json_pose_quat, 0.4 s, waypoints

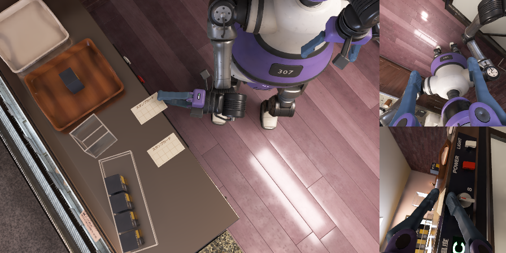R 396 -416 3, -2 -100 0, 0 0 -100, 17. L 308 -7 191, 0 0 -100, 0 -100 0, 100. Camera 718 -308 953, -25 -2 -97, -9 100 0
{"right": {"position": [0.396, -0.416, 0.003], "rotation": [0.005, -0.007, -0.707, 0.707], "gripper": 0.017}, "left": {"position": [0.308, -0.007, 0.191], "rotation": [0.000, 1.000, 0.000, 0.000], "gripper": 0.100}}

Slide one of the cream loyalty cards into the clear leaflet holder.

{"right": {"gripper": 0.000}}
